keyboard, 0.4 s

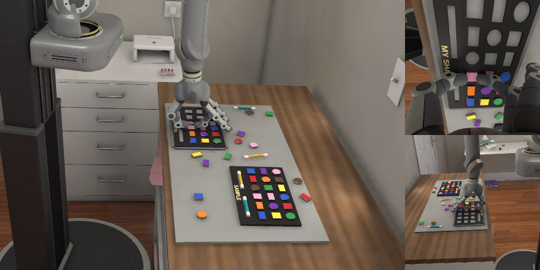R 35 877 1504, 6 100 1, 99 -6 9, 16, tips 0 -22 158, 30 117 164, 0 18 161, -30 118 163. Base. Camera 899, 4 52 86, 100 -8 0

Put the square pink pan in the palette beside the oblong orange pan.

> f1 z2 thumb 0 -3 1 index 0 -1 1 middle 0 4 1 ring 0 -1 1
